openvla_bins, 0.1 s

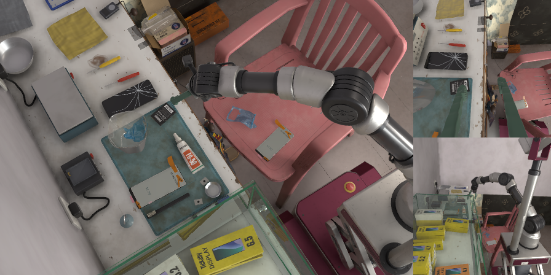R -61 -139 1594, -28 1 96, 73 -65 22, 76. Camera 2442, -2 -35 -94

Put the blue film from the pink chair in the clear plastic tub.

145 120 130 128 128 125 201
